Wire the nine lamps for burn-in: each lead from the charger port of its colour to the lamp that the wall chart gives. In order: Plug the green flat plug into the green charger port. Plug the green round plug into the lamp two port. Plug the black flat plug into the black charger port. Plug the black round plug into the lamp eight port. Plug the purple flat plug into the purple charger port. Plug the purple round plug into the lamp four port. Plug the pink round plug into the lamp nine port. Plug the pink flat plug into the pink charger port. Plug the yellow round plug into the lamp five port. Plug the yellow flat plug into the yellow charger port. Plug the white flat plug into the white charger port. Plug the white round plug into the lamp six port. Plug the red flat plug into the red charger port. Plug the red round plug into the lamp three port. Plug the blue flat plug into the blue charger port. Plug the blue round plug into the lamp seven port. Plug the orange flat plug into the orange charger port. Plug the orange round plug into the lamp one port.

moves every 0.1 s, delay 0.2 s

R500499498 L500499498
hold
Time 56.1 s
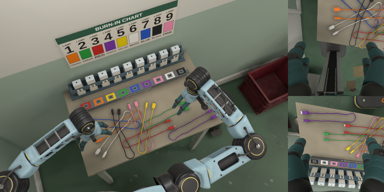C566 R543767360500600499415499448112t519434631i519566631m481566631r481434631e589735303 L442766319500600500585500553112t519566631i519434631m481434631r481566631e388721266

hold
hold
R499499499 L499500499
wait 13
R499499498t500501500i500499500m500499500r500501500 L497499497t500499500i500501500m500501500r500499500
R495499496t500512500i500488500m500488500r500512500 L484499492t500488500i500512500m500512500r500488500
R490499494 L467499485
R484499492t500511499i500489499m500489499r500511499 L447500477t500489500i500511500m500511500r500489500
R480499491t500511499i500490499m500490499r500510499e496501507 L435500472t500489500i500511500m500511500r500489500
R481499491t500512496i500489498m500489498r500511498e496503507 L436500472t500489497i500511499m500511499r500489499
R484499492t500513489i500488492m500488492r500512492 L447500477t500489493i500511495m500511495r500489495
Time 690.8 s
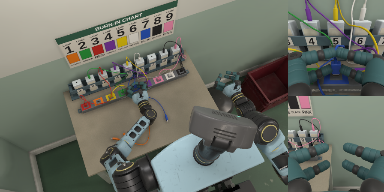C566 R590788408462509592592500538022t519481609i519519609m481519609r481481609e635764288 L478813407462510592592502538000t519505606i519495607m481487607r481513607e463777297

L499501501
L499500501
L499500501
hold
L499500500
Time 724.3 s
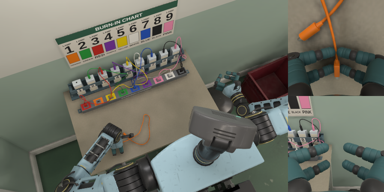C566 R589788408462509592593500538022t519481609i519520609m481519609r481481609e655723344 L459834329500600500520500402002t519510608i519491608m481490608r481513608e427755263

Li500497501m500495501r500504501
Lt500502501m500496501r500503501
hold
hold
L500500499r500501501
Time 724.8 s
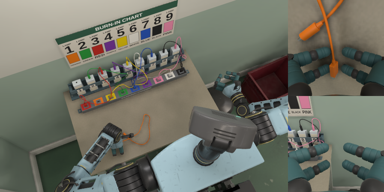C566 R589788408462509592593500538022t519481609i519520609m481519609r481481609e655723344 L459834329500600500520500402017t519517609i519484609m481482609r481517609e427755263

L500496499m500499501
L500491498
L500485499t500499500m500501500r500499500
L500483499m500502500
L500487499
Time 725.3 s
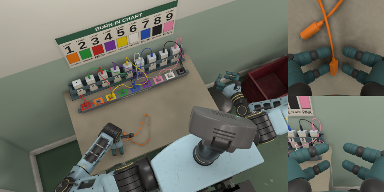C566 R589788408462509592593500538022t519481609i519520609m481519609r481481609e655723344 L459832328500600500521500402018t519518609i519484609m481481610r481518610e427755263

hold
hold
hold
hold
hold
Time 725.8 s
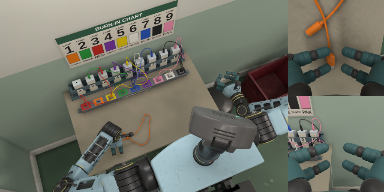C566 R589788408462509592593500538022t519481609i519520609m481519609r481481609e655723344 L459828328500600500520500402017t519517609i519483609m481483609r481517609e426753262

hold
L500501501500499500500t500503500i500497500m500498500r500502500
L499503503500498500500
L498507506500497500500t500502500i500498500
L498510507500497500500
L499511506500497500500
